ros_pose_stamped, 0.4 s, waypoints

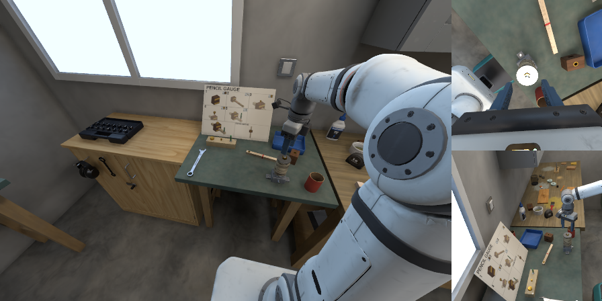R 491 20 190, 0 0 -100, 86 -50 0, 55. Camera 7 167 558, 74 15 -65, 20 -98 0
pose: {position: {x: 0.4912, y: 0.0195, z: 0.1905}, orientation: {x: 0.867, y: 0.498, z: -0.003, w: 0.001}}
gripper: {position: 0.0551}

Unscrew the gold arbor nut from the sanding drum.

pose: {position: {x: 0.4919, y: 0.0186, z: 0.1640}, orientation: {x: 0.867, y: 0.498, z: -0.002, w: 0.001}}
gripper: {position: 0.0309}
